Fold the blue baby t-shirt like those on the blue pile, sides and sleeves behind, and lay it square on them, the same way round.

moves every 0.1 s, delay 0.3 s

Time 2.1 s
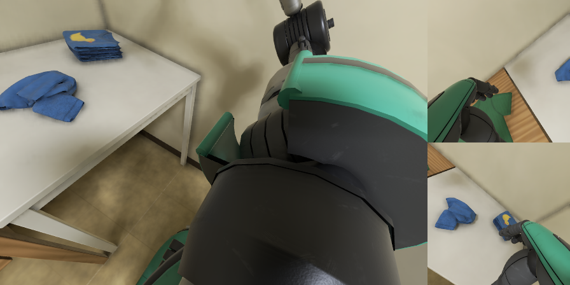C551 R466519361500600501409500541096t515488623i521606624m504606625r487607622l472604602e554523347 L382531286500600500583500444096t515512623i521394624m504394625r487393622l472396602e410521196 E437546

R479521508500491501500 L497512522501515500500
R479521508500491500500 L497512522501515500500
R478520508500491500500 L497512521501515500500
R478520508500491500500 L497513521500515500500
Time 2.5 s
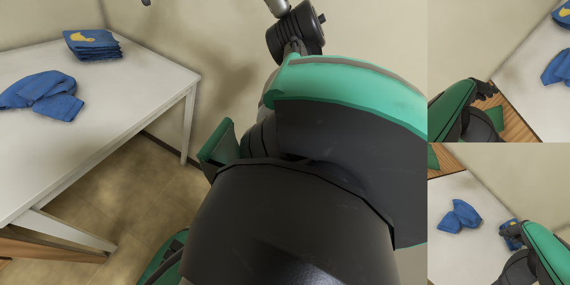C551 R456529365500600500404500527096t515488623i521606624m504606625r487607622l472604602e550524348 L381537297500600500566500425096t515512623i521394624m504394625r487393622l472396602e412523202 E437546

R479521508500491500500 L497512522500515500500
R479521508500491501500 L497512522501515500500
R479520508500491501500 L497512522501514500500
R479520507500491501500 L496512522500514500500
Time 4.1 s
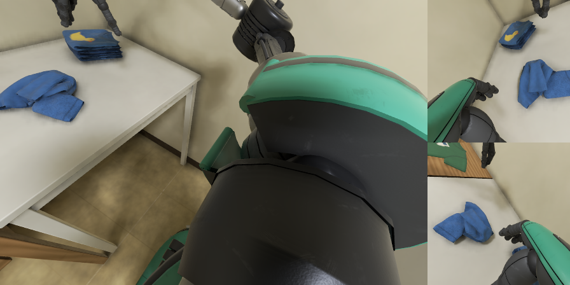C551 R435550373500600500400500496096t515488623i521606624m504606625r487607622l472604602e534525350 L378550318500600500521500402096t515512623i521394624m504394625r487393622l472396602e427521228 E437546

R502501494 L501500494e488504486 B504495500
R501500492 L501500492 B505493500
R501499491 L502499491 B506492500
R502499490 L503499489 B507492500
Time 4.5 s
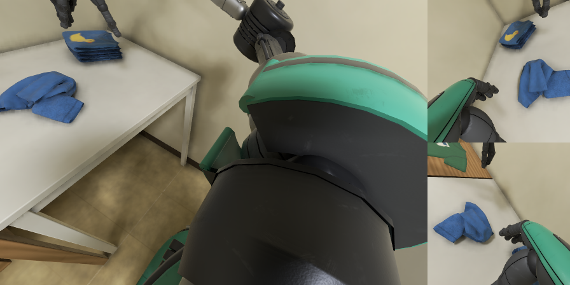C551 R435550371500600500400500496096t515488623i521606624m504606625r487607622l472604602e535526350 L378550317500600500521500402096t515512623i521394624m504394625r487393622l472396602e423523223 E437546

R503499487 L503500488 B507491500
R503499486 L502500486 B508490500
R503500486 L502499486 B508489500
R503500486 L503499485 B509488500
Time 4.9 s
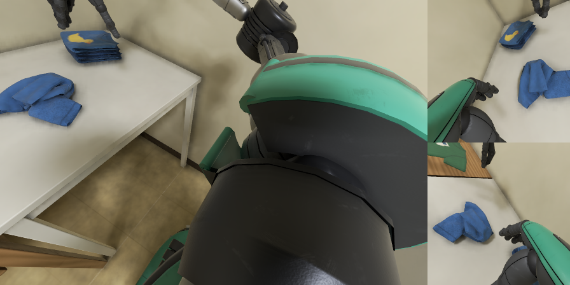C551 R436549367500600500400500496096t515488623i521606624m504606625r487607622l472604602e537526350 L379549312500600500521500402096t515512623i521394624m504394625r487393622l472396602e418525216 E437546

R503500484 L503500484 B509487500
R504499483 L503500483 B510487500
R503500483 L503500484 B510487500
R503500483 L503500483 B511486500
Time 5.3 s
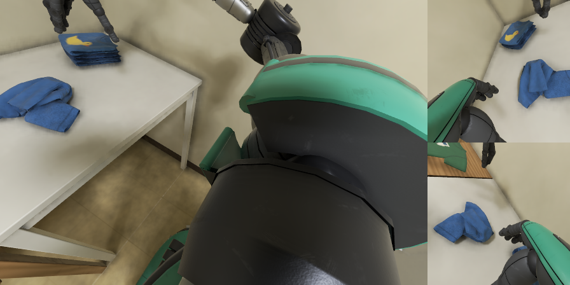C551 R437549361500600500400500496096t515488623i521606624m504606625r487607622l472604602e539526351 L380549306500600500521500402096t515512623i521394624m504394625r487393622l472396602e414528209 E437546

R503500482 L503500482 B511486500
R504499483 L503499482 B511486500
R504499483 L504499483 B510486500
R503499482 L504499482 B510486500
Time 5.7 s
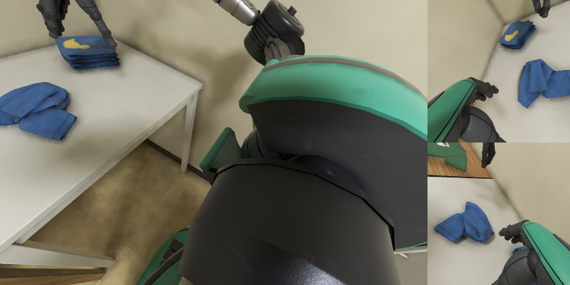C551 R438549354500600500400500496096t515488623i521606624m504606625r487607622l472604602e541526351 L381549300500600500521500402096t515512623i521394624m504394625r487393622l472396602e411530201 E437546

R503500483 L504500483 B510486500
R503500483 L503500484 B510487500
R503500484 L502500485 B510487500
R503500485 L502500484 B509488500
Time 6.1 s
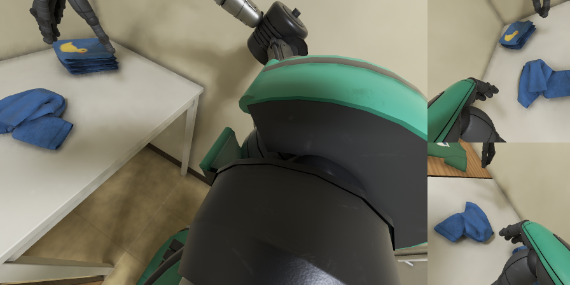C551 R439549347500600500400500496096t515488623i521606624m504606625r487607622l472604602e543526350 L382549292500600500521500402096t515512623i521394624m504394625r487393622l472396602e409532193 E437546

R503499486 L503499485 B509489500
R503499487 L503499487 B508490500
R503499487 L502499487e499498488 B507490500
R502500489 L502500488 B506491500
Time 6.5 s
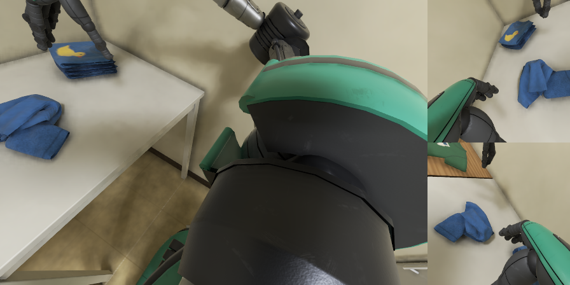C551 R440550341500600500400500496096t515488623i521606624m504606625r487607622l472604602e544526350 L383550286500600500521500402096t515512623i521394624m504394625r487393622l472396602e408534187 E437546

R502499490 L503499490 B506492500
R502499491 L502500492 B505493499
R501500492 L501500493 B504494500
R501500495 L501499494 B504496500
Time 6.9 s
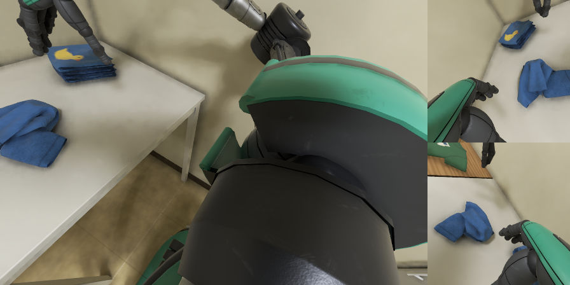C551 R441550335500600500400500496096t515488623i521606624m504606625r487607622l472604602e544526349 L384550280500600500521500402096t515512623i521394624m504394625r487393622l472396602e408534181 E437546

R501499496 L501499495 B503497500
hold
R499499499 L499500499
R497499499500499500500 L498499499 B500500498
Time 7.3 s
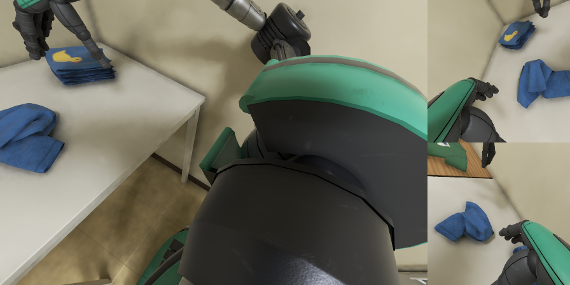C551 R442550333500600500400500496096t515488623i521606624m504606625r487607622l472604602e545526349 L385549278500600500521500402096t515512623i521394624m504394625r487393622l472396602e408534179 E437546

R495499497 L497499495500499500500 B500500495
R493500496500498500500 L496500492500498500500 B500500492
R491500494500498500500 L496500489500497500500 B500500489
R489500491500497500500 L495499486500497500500 B500500485
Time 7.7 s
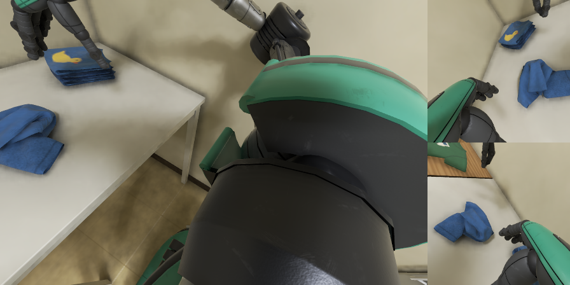C551 R440549332500600500400500495096t515488623i521606624m504606625r487607622l472604602e543526349 L384550277500600500522500402096t515512623i521394624m504394625r487393622l472396602e408534179 E437546

R488500489500497500500e487495501 L494499483500497500500 B500500482
R486500488500496500500 L493499481499496500500 B500500481
R485499487500496501500 L493500479499496500500 B500500479
R484500486500496500500 L493500478500496500500 B500500478
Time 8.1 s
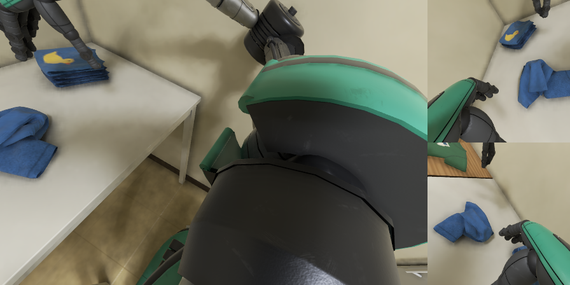C551 R437550330500600500400500492096t515488623i521606624m504606625r487607622l472604602e539525350 L382550273500600500525500403096t515512623i521394624m504394625r487393622l472396602e408535175 E437546

R484500485500496500500 L494500477500496500500 B500500477
R484500485500495500500 L494499477500495500500 B500500477
R484499485500495501500 L494500477500495500500 B500500476
R485499485500496501500 L494499478500496500500 B500500477
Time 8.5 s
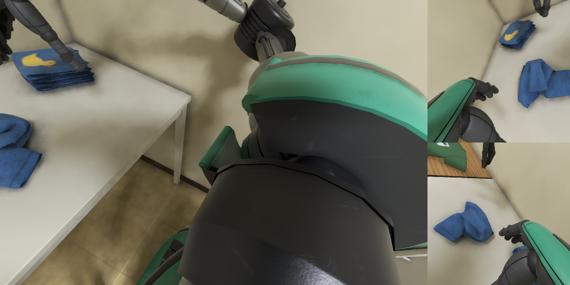C551 R430550324500600500401500486096t515488623i521606624m504606625r487607622l472604602e532524350 L379550264500600500531500405096t515512623i521394624m504394625r487393622l472396602e408536167 E437546

R487499485500496500500 L495499479500496500500 B500500479
R488500487500496500500 L496500481500496500500e505498483 B500500481
R489500488500497500500 L497500483500497500500e505497484 B500500483
R491500490500497500500 L498499486499498500500 B500500486
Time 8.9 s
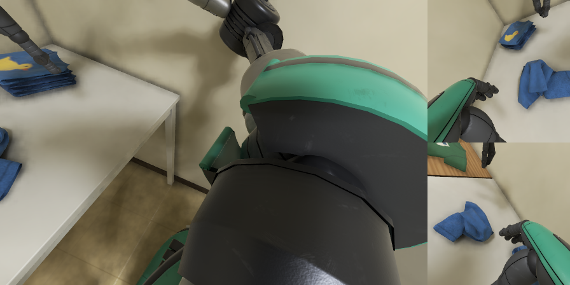C551 R424550318500600500402500480096t515488623i521606624m504606625r487607622l472604602e524523349 L376549255500600500537500407096t515512623i521394624m504394625r487393622l472396602e410536160 E437546

R493499492 L498499489499498500500 B500500489
R496499494 L498500492 B500500492
R498500497500499501500 L499500495500499500500 B500500495
Re502496500
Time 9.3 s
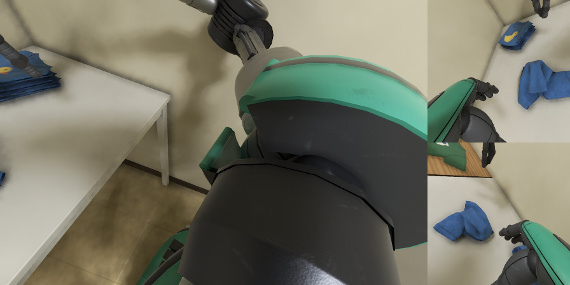C551 R419550314501600500403501475096t515488623i521606624m504606625r487607622l472604602e518523348 L375550248500600500541500409096t515512623i521394624m504394625r487393622l472396602e412535154 E437546

hold
R500499500
hold
hold
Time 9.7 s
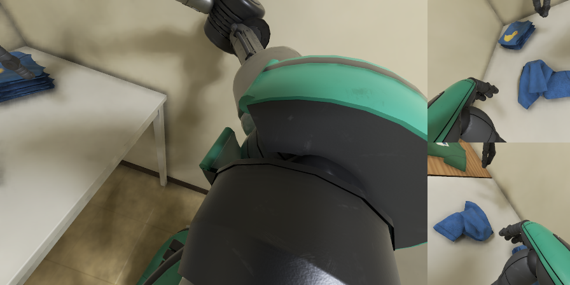C551 R418550313500600500403500474096t515488623i521606624m504606625r487607622l472604602e518522348 L375550247500600500542500409096t515512623i521394624m504394625r487393622l472396602e413535153 E437546

hold
E505499
E523496
E553490
E588484
E619478
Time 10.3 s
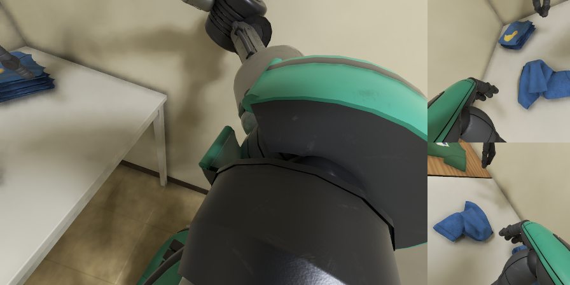C551 R419550313500600500403500475096t515488623i521606624m504606625r487607622l472604602e519522348 L375550248500600500541500409096t515512623i521394624m504394625r487393622l472396602e412535154 E437546

E641475
E649473
E644474
E625477
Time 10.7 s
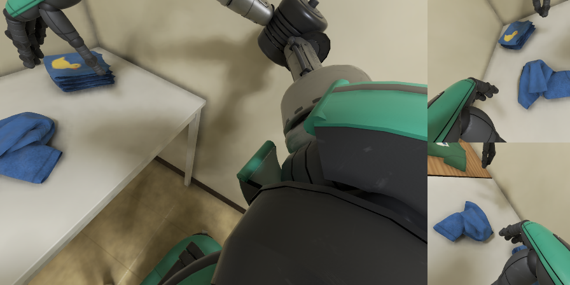C551 R454550336500600500401500511096t515488623i521606624m504606625r487607622l472604602e559522334 L389550291500600500506500400096t515512623i521394624m504394625r487393622l472396602e391535190 E458542

E595483
E558490
hold
hold
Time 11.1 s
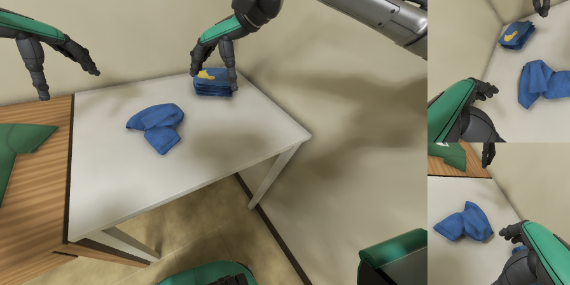C549 R520551344500600500422500563096t515488623i521606624m504606625r487607622l472604602e607523284 L441551341500600500451500413096t515512623i521394624m504394625r487393622l472396602e387536256 E492536

hold
hold
hold
hold
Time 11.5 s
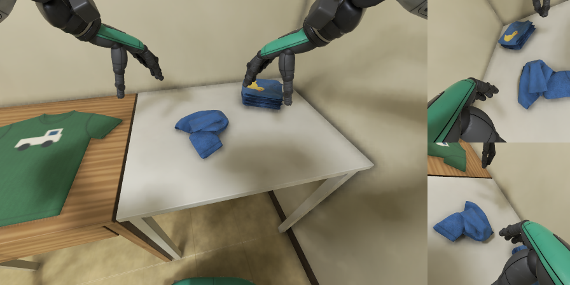C548 R536551340500600500432500573096t515488623i521606624m504606625r487607622l472604602e614524269 L458551348500600500439500421096t515512623i521394624m504394625r487393622l472396602e392537271 E500534

L509506496500494500500t500498501i500502501m500503500r500503500l500502501
L519513493500487500500t500492501i500508501m500508500r500508500l500506503
L524517491500484500500t500489501i500511501m500512500r500512500l500508504
L524516492500484500500t500488500i500513500m500512500r500512500
L523516492500485500500t500488500i500511500m500512500r500512500l500505502
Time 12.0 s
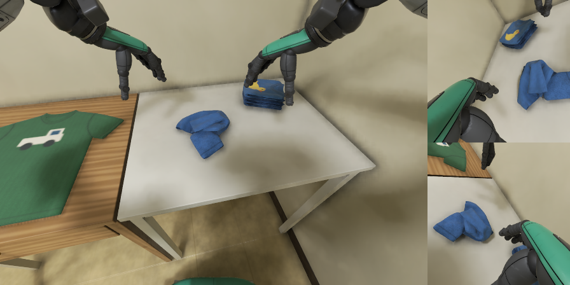C548 R536551340500600500432500574096t515488623i521606624m504606625r487607622l472604602e614524269 L463555347500600500449500414092t515507624i521400626m504399625r488399622l472400604e393538272 E500534

L524517492500485500500t500488500i500511500m500512500r500512500l501507503
L523517491501484500500t500486500i500512500m500512500r500512500l501511503
L524517491500484500500t500487500i500511500m500512500r500512500l500515502
L524516491500484500500t500496500i500502500m500501500r500505500l500510500
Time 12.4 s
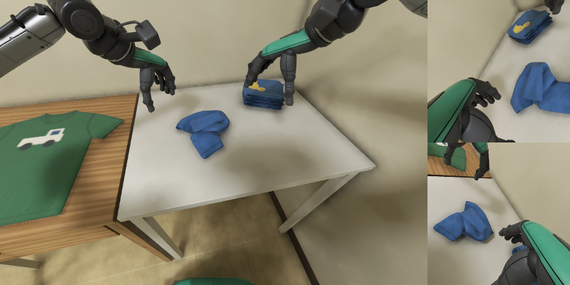C548 R536551340500600500432500574096t515488623i521606624m504606625r487607622l472604602e614524269 L471561344500600500466500406065t515494624i521413626m504413625r488413622l472406607e396540275 E500534

L523516492500485500500t501483497i500508499m500504499r500505500l500507499
L521518493500487500500t500499500i500503500m500503500l500500499e517503513
L518520495500488500500t500496500i500504500m500503500l500502500
L517520495500489500500t501484496i500511498m500508499
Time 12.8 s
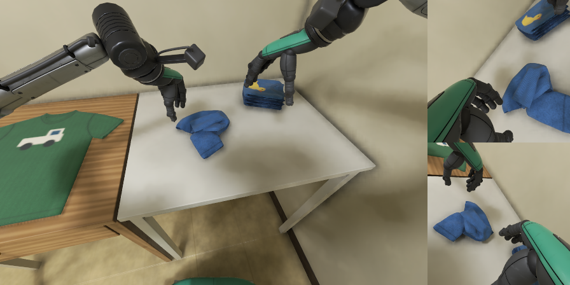C548 R536551340500600500432500574096t515488623i521606624m504606625r487607622l472604602e614524269 L481568340500600500488500401044t515481624i521423625m504421625r488423622l473421609e402542280 E500534

L517521495500489500500t500503500i500499500m500501500
L517521495500489500500i500497500
L517521495500489500500t499512502
L517521495500489500500
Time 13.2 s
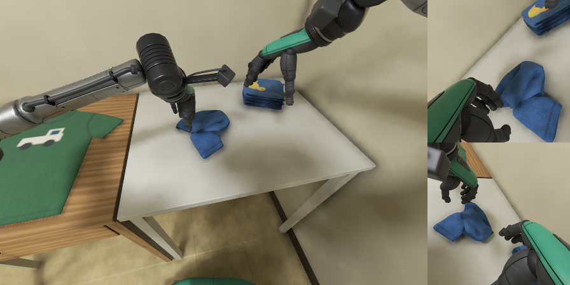C548 R536551340500600500432500574096t515488623i521606624m504606625r487607622l472604602e614524269 L488576338500600500505500400024t516469622i521432624m504428625r488425622l473423609e410544285 E500534

L516519496500490500500
L510512497500494501500
hold
L500500500500500500500
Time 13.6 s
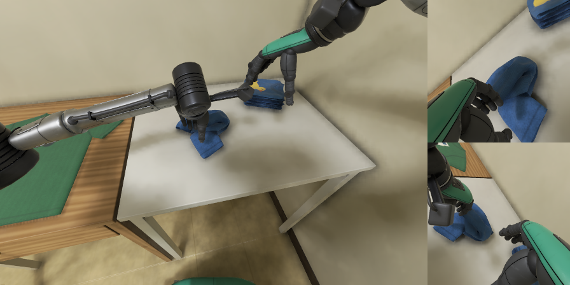C548 R536551340500600500432500574096t515488623i521606624m504606625r487607622l472604602e614524269 L496586336500600500522500402040t515481624i521426625m504426625r488425622l473423609e418549288 E500534

hold
hold
hold
L500500499
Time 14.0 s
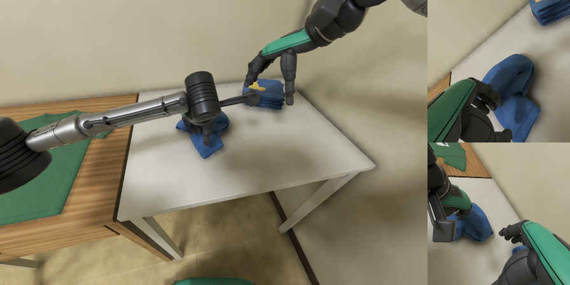C548 R536551340500600500432500574096t515488623i521606624m504606625r487607622l472604602e614524269 L496586336500600500522500403040t515481624i521426625m504426625r488425622l473423609e420550289 E500534

L500503499
L500505499
L500506500
L500506500
L500506500
L500505499
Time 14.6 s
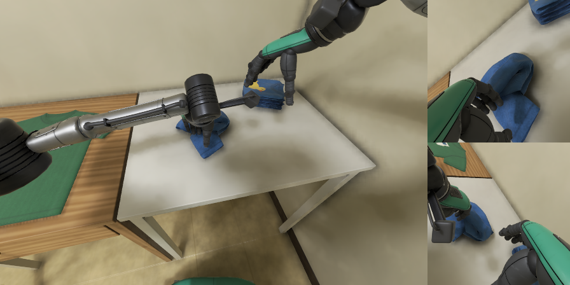C548 R536551340500600500432500574096t515488623i521606624m504606625r487607622l472604602e614524269 L496588336500600500522500402040t515481624i521426625m504426625r488425622l473423609e419550288 E500534

L500505499
L500506499
L500506500
L500505500e500499500
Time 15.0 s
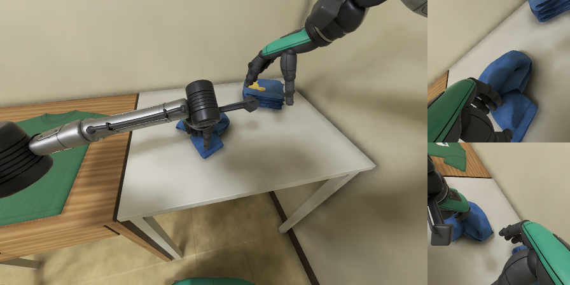C548 R536551340500600500432500574096t515488623i521606624m504606625r487607622l472604602e614524269 L496590336500600500522500402040t515481624i521426625m504426625r488425622l473423609e419552288 E500534

L501505499e500499500
L501505499
L500506500
L500506500
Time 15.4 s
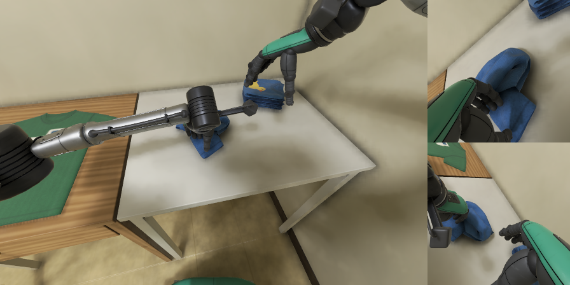C548 R536551340500600500432500574096t515488623i521606624m504606625r487607622l472604602e614524269 L496593336500600500522500402040t515481624i521426625m504426625r488425622l473423609e419552288 E500534

L500506500
L500506499
L500506499
L499506500
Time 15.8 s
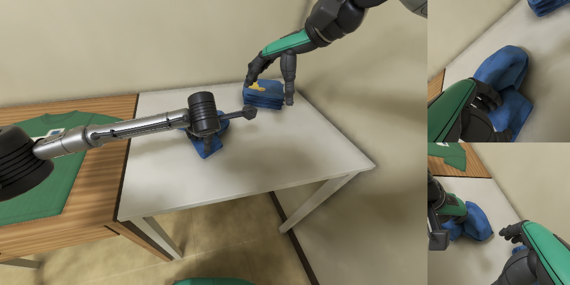C548 R536551340500600500432500574096t515488623i521606624m504606625r487607622l472604602e614524269 L496595336500600500522500402040t515481624i521426625m504425625r488425622l473423609e419553288 E500534

L500506500
L500499500i500500501
hold
hold
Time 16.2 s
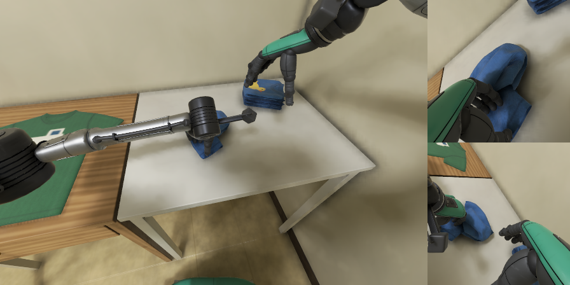C548 R536551340500600500432500574096t515488623i521606624m504606625r487607622l472604602e614524269 L496597336500600500522500402040t515481624i521426625m504425625r488425622l473423609e419554288 E500534

hold
hold
Li500499500
hold
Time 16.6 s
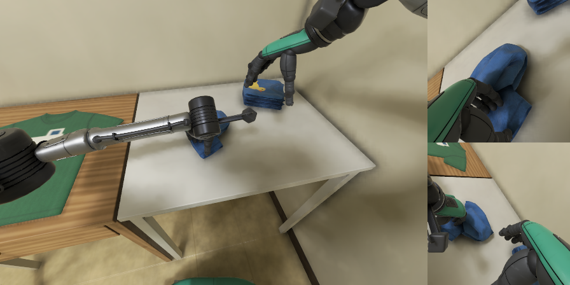C548 R536551340500600500432500574096t515488623i521606624m504606625r487607622l472604602e614524269 L496597336500600500522500402040t515481624i521426625m504425625r488425622l473423609e419554288 E500534

L499501500
L499502500
hold
Lt500498500i500501500m500502500r500502500l500502500
L500502499t500492499i500505499r500506500l500506500
Lt501481496i500510498m500505499
Lt502475493i500514497m500507498r500505500l500505500
L500502500t501484496i500510498r500504500l500504500
Lt500498500i500504500m500503500r500504500l500505500
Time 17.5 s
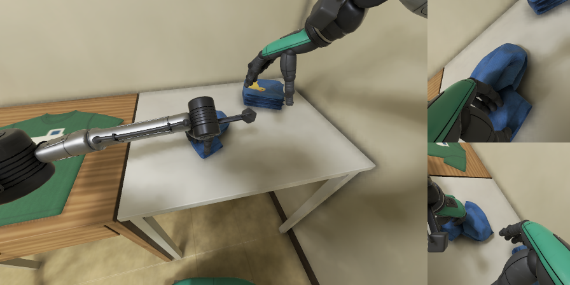C548 R536551340500600500432500574096t515488623i521606624m504606625r487607622l472604602e614524269 L496597336500600500522500403029t515473623i521430625m504428625r488430622l473428609e419554287 E500534

L500501500t499507503i500500501r500505500l500505500
L500502499t499508503r500504500l500504500
Lt499507503i500499501m500500501r500503500l500503500
Lt500505502i500498501r500502500
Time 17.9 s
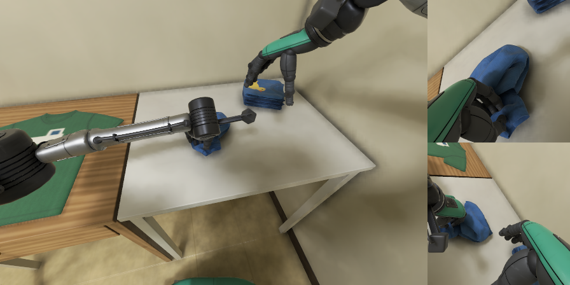C548 R536551340500600500432500574096t515488623i521606624m504606625r487607622l472604602e614524269 L496597336500600500522500403010t516461620i521438623m504434624r488435622l472433609e419554287 E500534

Lt500504501
Lt500504501i500497501r500499500l500499500
Lt500506501i500494501m500498500r500494500l500494500
Lt500507501i500492501m500496500r500491500l500491500
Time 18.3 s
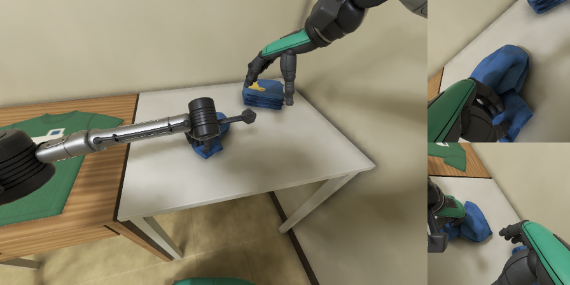C548 R536551340500600500432500574096t515488623i521606624m504606625r487607622l472604602e614524269 L496597336500600500522500403017t515468623i521438624m504434625r488438622l472436609e419554287 E500534

hold
Lt500504500i500492502m500497501
Lt499500500i500494502m500500501r500501500l500501500
Lt500499500i501494502
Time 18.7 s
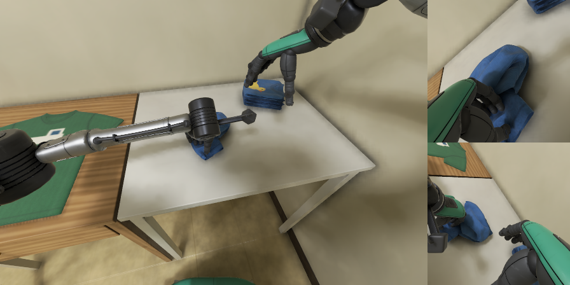C548 R536551340500600500432500574096t515488623i521606624m504606625r487607622l472604602e614524269 L496597336500600500522500402027t515475624i521435624m504431625r488430622l472428609e419554288 E500534

Lt500495500i500497501r500505500l500504500
Lt501490498i500501500m500502499r500505500l500505500
L499502501t501485496i500505499m500504498
Lt502480494i500509498m500506498r500503500l500503500
L500502500t502482494i500509498m500506499
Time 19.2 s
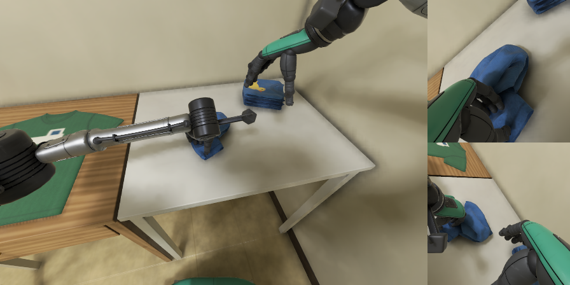C548 R536551340500600500432500574096t515488623i521606624m504606625r487607622l472604602e614524269 L496597336500600500522500402025t515473624i521434625m504431625r488433622l472431609e419554288 E500534

Lt503479490i499513496m500507498r500502500l500502500
Lt502481491i499513495m500507498r500503500l500503500
L500502499t502484492r500503500l500504500
Lt502483491i500516495m500505499r500503500
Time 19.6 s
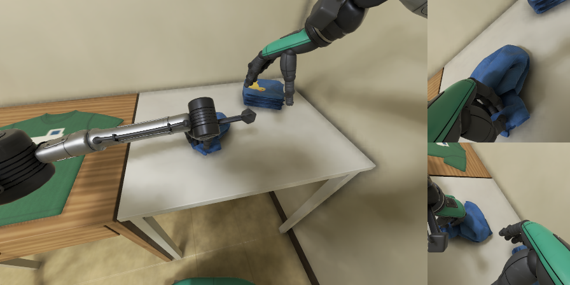C548 R536551340500600500432500574096t515488623i521606624m504606625r487607622l472604602e614524269 L496597336500600500522500403002t517455619i521439624m504437623r488437622l472434609e419554287 E500534

Lt503481490i500518494m500506498r500503500l501503500
L500503500t503480489i500519493m501507498
Lt503478487i499520492m501507498r500502500l500502500
Lt503477487i498521492m501507498r500502500l500502500
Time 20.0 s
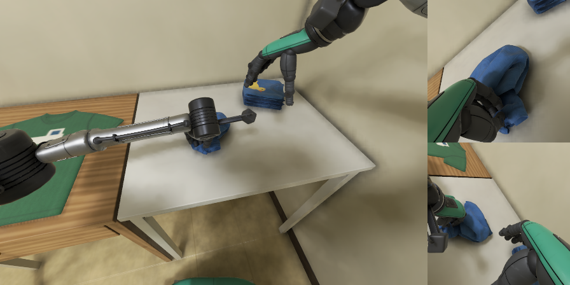C548 R536551340500600500432500574096t515488623i521606624m504606625r487607622l472604602e614524269 L496597336500600500522500403000t517452619i521439624m504442623r488442622l473440609e419554287 E500534

L500502499i498521492
Lt503476486i499522491m500507497r500502500l500502500
L499503500t504475486i501523491m500508497
hold
Lt504475485r500501500l500501500
